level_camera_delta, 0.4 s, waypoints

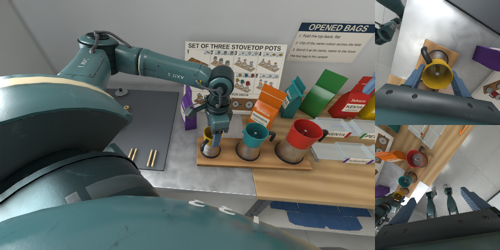R 355 160 199, 0 100 0, 71 0 -71, 110. L 85 434 359, 1 100 0, -14 0 99, 63. Base. Head 45 47. Camera 537, 0 73 68, 100 0 0

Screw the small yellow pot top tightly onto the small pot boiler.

R500500501 L500499500500501500513 B500500500
